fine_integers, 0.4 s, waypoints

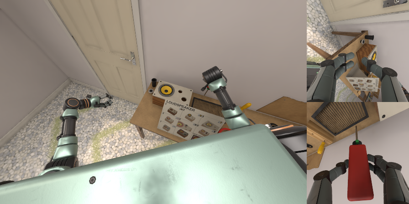R 498 -519 1125, 32 -59 -74, 87 48 -1, 35, tips 0 -25 144, 12 27 147, -12 27 146. L 576 208 1031, 41 -68 -61, 32 -52 79, 17, tips 0 17 145, 12 -16 147, -12 -17 147. Base. Camera 120 -16 1670, 50 -11 -86, -21 -98 0
49808,-51927,112515,12477,21298,-4982,3512,0,-2522,14434,1151,2707,14653,-1151,2693,14634,57628,20779,103090,21616,6080,2911,1674,0,1734,14502,1151,-1648,14683,-1152,-1652,14683,0,0,0

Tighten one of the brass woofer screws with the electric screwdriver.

58975,-39963,113822,6858,23506,-2605,2031,0,982,12581,1152,-341,13491,-1152,-414,13437,57653,20839,103065,21617,6082,2905,1628,0,1751,14504,1151,-1637,14688,-1152,-1641,14688,-9,1,-2
